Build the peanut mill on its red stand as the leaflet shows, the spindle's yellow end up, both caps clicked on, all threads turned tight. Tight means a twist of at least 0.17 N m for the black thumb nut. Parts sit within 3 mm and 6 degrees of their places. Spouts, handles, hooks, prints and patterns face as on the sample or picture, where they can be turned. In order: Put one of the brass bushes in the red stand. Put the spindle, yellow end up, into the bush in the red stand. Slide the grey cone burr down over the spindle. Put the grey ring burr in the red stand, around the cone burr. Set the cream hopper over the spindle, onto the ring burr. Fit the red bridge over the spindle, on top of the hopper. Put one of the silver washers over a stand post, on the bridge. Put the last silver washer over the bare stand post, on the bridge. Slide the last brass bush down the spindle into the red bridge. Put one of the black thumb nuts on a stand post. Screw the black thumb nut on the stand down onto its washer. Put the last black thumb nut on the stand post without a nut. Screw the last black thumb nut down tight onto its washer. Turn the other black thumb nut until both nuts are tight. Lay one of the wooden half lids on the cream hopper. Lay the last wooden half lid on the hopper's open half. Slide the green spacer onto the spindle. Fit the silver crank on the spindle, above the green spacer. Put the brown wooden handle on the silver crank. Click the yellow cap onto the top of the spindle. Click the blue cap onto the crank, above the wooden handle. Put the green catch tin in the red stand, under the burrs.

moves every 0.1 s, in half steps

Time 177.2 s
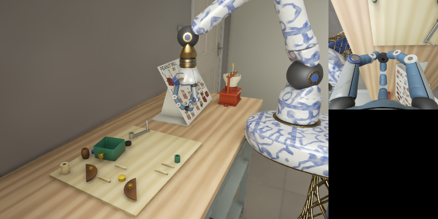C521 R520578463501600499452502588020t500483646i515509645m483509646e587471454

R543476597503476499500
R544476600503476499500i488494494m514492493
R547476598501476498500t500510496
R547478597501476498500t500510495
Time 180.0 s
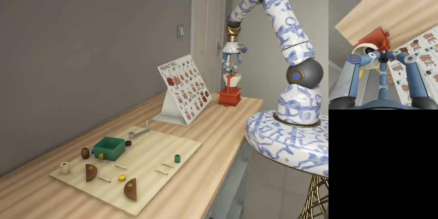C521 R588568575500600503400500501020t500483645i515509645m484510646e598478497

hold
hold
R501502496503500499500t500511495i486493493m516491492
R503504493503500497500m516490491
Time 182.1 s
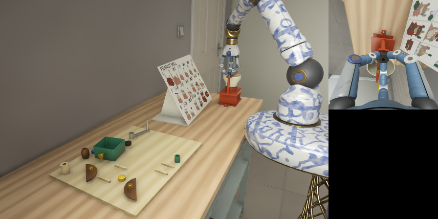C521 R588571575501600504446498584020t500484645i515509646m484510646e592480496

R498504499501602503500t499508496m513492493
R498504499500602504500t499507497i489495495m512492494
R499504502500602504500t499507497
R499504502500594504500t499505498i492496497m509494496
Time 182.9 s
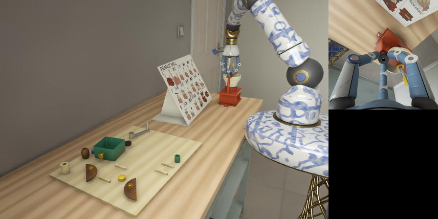C521 R587572575501600504537496593023t500482645i517510646m482511646e584483495

Rt500498500i502501500m498501500
Rt500494500i505503500m495503500
Rt500494501i505503500m496502500
Rt500494501
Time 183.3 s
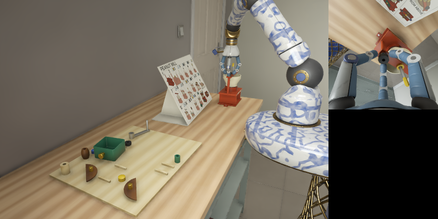C521 R587572575501600504536496593034t500476646i521513646m478513646e584483496

hold
R497500497i501500500
R488500481
R477500466i501500500
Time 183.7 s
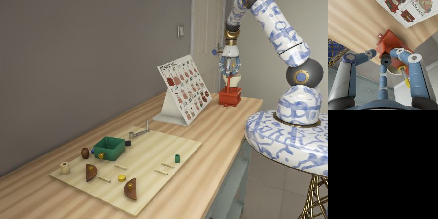C521 R586572573501600504536496593037t500474646i523513646m477514646e584482494

R464500472
R457500488m500499500
R461500513
R470500529m502500500e477526521
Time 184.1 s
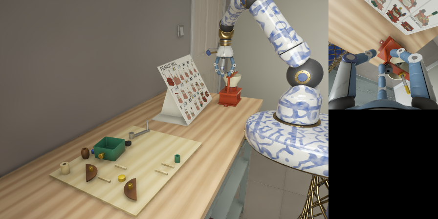C521 R577572571501600503537496593039t500473646i523513646m472509646e582482491

R489500541
R509502546m505508501
R532504535m501511502
R546504515m495511504
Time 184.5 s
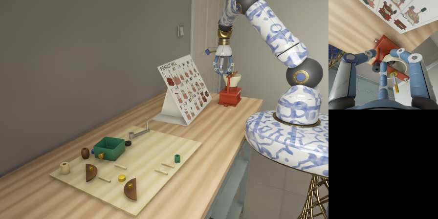C521 R580572579501600503536496593033t500473646i523513646m484512644e580487497

R544502491m492508504
R532502471m493504503
R510500461m495502501
R492500459m498498500
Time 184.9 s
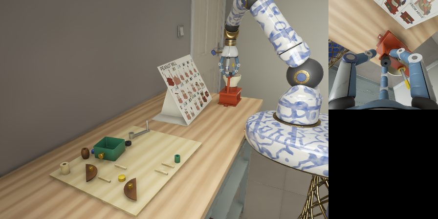C521 R585572573501600504536496593041t500473646i523513646m474519648e583483494

R472500472m501496499
R459500489m502495498
R460500511m504496498
R470500529m505498498
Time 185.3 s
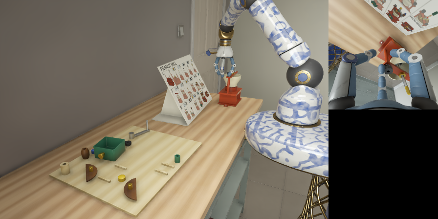C521 R577572571501600503537496593040t500473647i523513646m471509647e581483491

R491500541500500500500m506500498
R510500547m508506499
R531504537m503511502
R545504517m497512504
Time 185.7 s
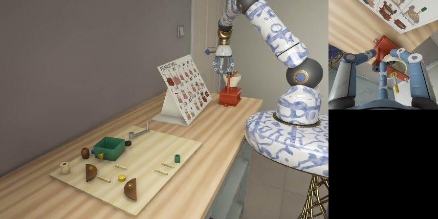C521 R580572579502600503537496593032t500473647i523513646m485511643e581487498

R544504491m492509504
R533502469m492505503
R510500461m494503502
R489500460
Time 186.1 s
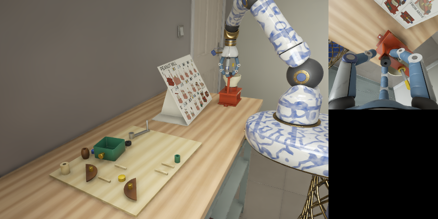C521 R585573573501600504536496593041t500473646i523513646m475519648e584483494

R472500472m499498500
R461498490m501496499
R460500511m504493498e476518506
R472500528m508494498
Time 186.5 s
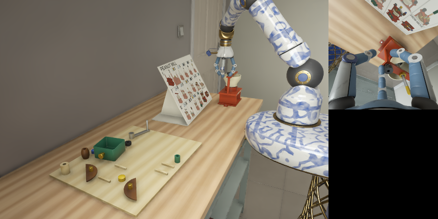C521 R578573571501600504537496593041t500473647i523513646m469511647e581483491

R523500530m511497498
R572500525m509503499
R564500517m503511502
Rm499517503
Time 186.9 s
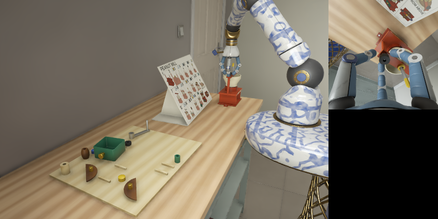C521 R588573575501600504537496593034t500473647i523513646m480510646e584484495

R502500505m499509502
Rm497503501
Rm497500500
Rm498499500
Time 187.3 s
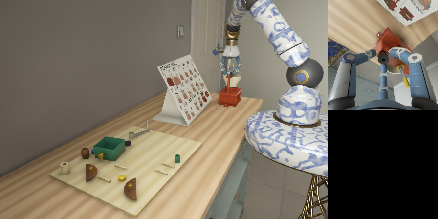C521 R588573576501600504536496593037t500473646i523513646m477514646e584484496

hold
hold
R488500481
R473498464
R462498469
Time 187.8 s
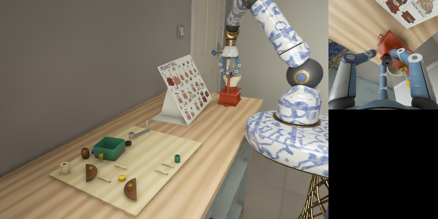C521 R585572572501600504537496593038t500473646i523513646m476514647e584482492

R457498488
R459500513
R470500529m503500499
R491500541
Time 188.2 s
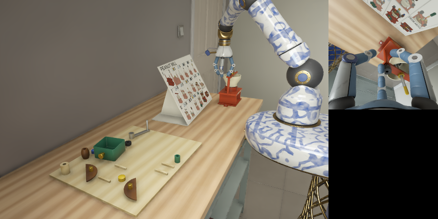C521 R577572572501600503537496593038t500473646i523513646m473507646e580484493

R510502547m504504500
R532504535m499508502
R546504515m495510503
R545504489m492510504
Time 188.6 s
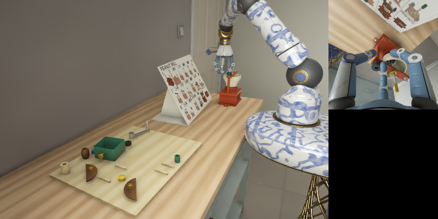C521 R581572579502600503536496593034t500473646i523513646m483512645e582487498

R533502469m492507503
R510500461m494503502
R491500460
R474500473m500496499
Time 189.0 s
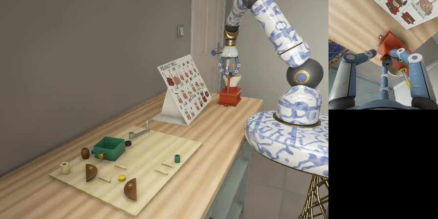C521 R584573572501600504536496593041t500473646i523513646m474519648e584482492

R459500489m503494499e478504490
R460500511m505494498
R468500529m508496498
R488500543m508499498
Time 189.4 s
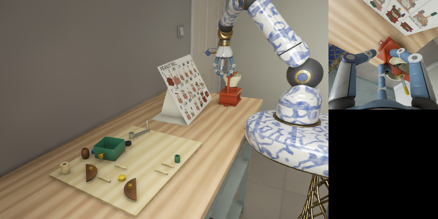C521 R577573572502600503537496593039t500473647i523513646m473508646e580484493

R509502546m506502499
R530504535m501505501
R544504514m497508503
R544502491m493510504
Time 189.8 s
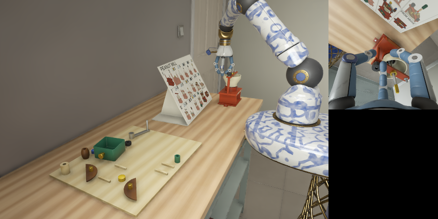C521 R581573579501600504536496593031t500473646i523513646m486510643e581487498

R536502471m490507504
R515500461m491504503
R492500459m492499502
R472500472m497499500
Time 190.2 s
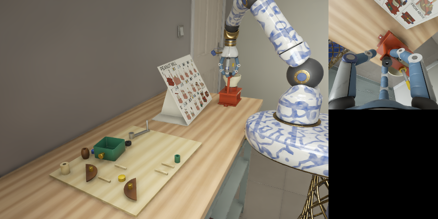C521 R585573572501600504536496593041t500473646i523513646m474520648e583482492

R460500487m500496500
R460502511m502496499
R467500531m506496498
R488500543m510498498
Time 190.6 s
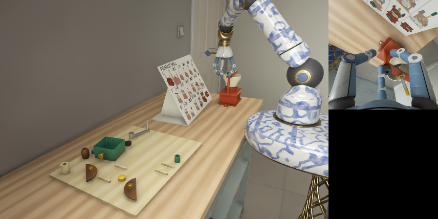C521 R577573572502600503537496593041t500473647i523513646m469510647e580484493

R510502547m508501499
R532502535m504508501
R545504517m498510503
R550504491m494511504
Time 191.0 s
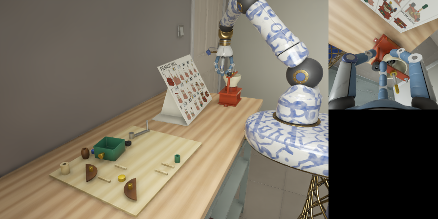C521 R581573579502600504536496593032t500473647i523513646m485510644e582486498

R548502475m491508504
R529500479m492505502
Rm496499500
Rm499496499
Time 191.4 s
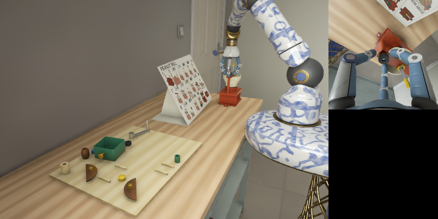C521 R588573575501600504536496593039t500473646i523513646m477518647e584483496

hold
R502496501
R502488501e497502497
R500478500
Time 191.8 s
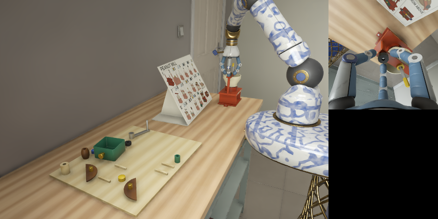C521 R588572576501600504536496593038t500473646i523513646m476514646e584483496

R500462500
R501450498
R494452487500498500500
R482462474500494500500t500499500i501501500
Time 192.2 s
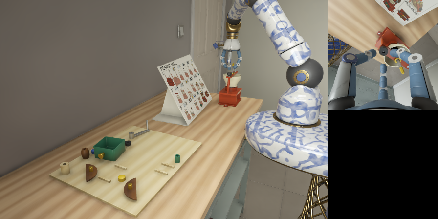C521 R587563574501600504536496593038t500473646i523513646m476514646e586481492

R469476452498492499500
R455488432498490499500t500499500
R445496418498488499500
R441504412498486499500
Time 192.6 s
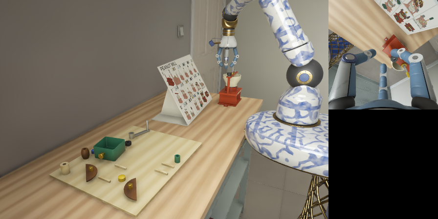C521 R578559561501600504529496596040t500472647i524514646m476514646e588474480

R436508414498486499500
R435510416497486501500e512484451
R435512418497486501500
R433514417498486499500
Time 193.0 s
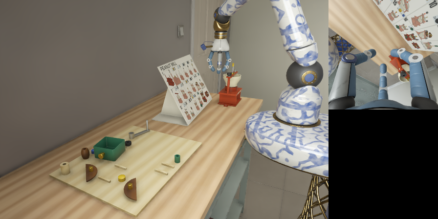C521 R563561542501600503518497598040t500472647i524514646m476514646e592470469

R432516419498486499500
R431518421497486501500
R430518425497486501500
R428518424497486501500
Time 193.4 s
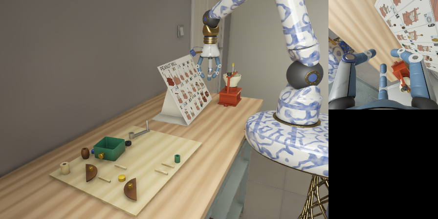C521 R548565524501600503507497600040t500472647i524514646m476514646e592469463

R425520425498486499500
R425522427498488499500
R426522430497488501500
R423520431499486502500
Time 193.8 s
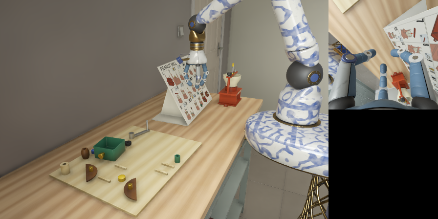C521 R531570508501600502497498600040t500472647i524514646m476514646e586472458

R421522432499486502500e457522473
R422524435497486501500e452526474
R422524435497486501500
R419526436499486502500
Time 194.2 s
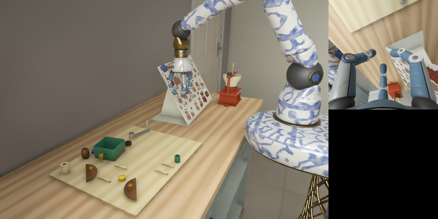C521 R514575493501600501487499599040t500472647i524514646m476514646e575477453

R417526437499486502500
R417528437499486502500
R416528439499486502500
R415528441499486502500
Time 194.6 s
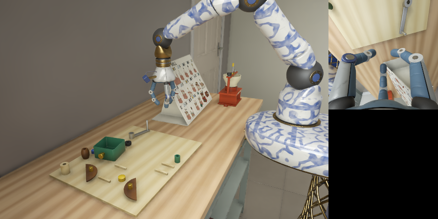C521 R495582479501600501476499597040t500472647i524514646m476514646e564487448

R416532445499486502500
R415534447499486504500
R414536449499488504500
R416538450499488502500
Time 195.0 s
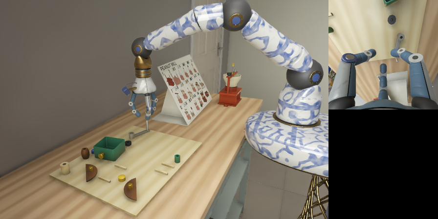C521 R479588467501600500467500594040t500472647i524514646m476514646e551501446

R423540454499488502500
R433544462499488502500
R455544479499490504500
R474542488
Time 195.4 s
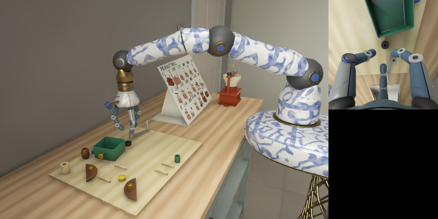C521 R463599457501600500458500591040t500472647i524514646m476514646e542519447

R490532498499498502500
R497520503
R499510502
hold
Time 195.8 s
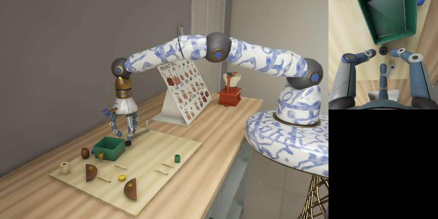C521 R461604457500600500457500590040t500472647i524514646m476514646e541523448

hold
hold
hold
R499510502
R501524503
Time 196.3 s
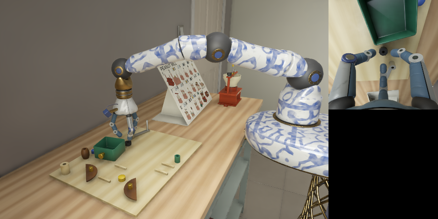C521 R461605457500600500457500590040t500472647i524514646m476514646e540524448

R501534503500498500500
R500536500
R500528500
R500518500
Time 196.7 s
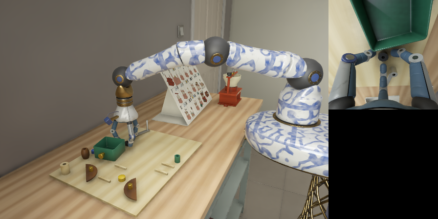C521 R461612457500600500457500590040t500472647i524514646m476514646e539527448

hold
R500502500
Rt500503500i498499500m502499500
Rt500505500i496498500m504498500
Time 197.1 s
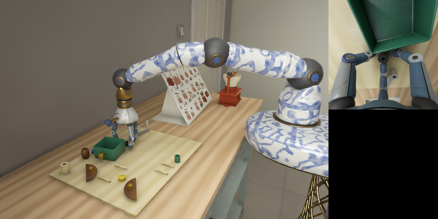C521 R462614457500600500457500590037t500474647i523514646m477514646e539527448

Ri496498500m504498500
Rt500505500i496498500m504498500
Rt500504500i496497500m504497500
hold
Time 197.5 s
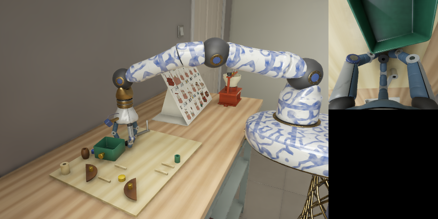C521 R462614457500600500457500590026t500480647i519511646m482511646e539527448

Rt500504498i495497498m505497498
Rt500512494i485491492m515491492
R500498500t500516493i481489489m519489489
R500490500t500517492i479488487m521488487
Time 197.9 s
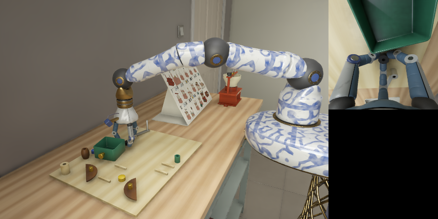C521 R461613457500600500457500590019t500483645i516509645m484509645e539527448

R500480500t500517492i478488487m523487486
R502464501t500516492i479489488m521487487
R502452501t500514493i481490489m519488488
R500458500i482491490m518489489
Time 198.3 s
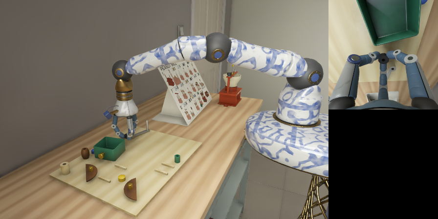C521 R462605457500600500456500590019t500483645i516508645m484509645e540524448

R500470500t500513494i483492491m517490490
R500484500t500512494i484493491
Ri484493492m516490491
Ri485493492
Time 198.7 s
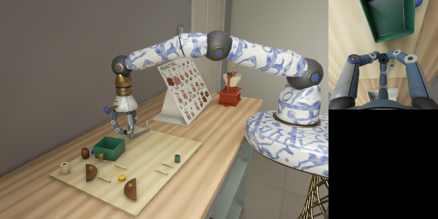C521 R462602457500600500456500590019t500483645i515509645m484509645e541522448

hold
R500498500t500511495m515491492
R504490501500498500500i486493493
R510482508500496500500
